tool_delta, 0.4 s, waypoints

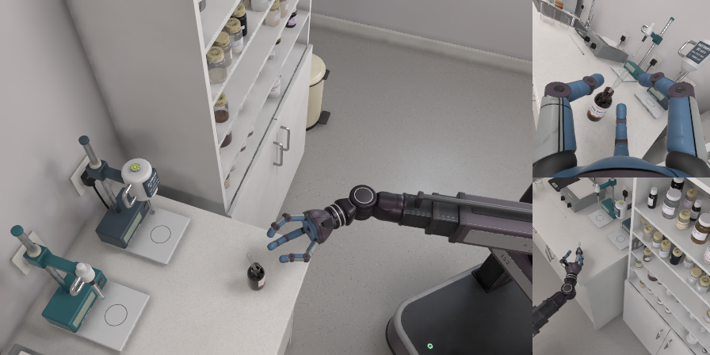R 13 1084 557, -88 1 -48, -48 0 88, 56, tips 0 -36 146, 31 18 146, -31 18 146. Camera 2139, -1 82 57, 100 1 0

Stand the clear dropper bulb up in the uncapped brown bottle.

R506499462500502500501t500500500i500500500m500500500
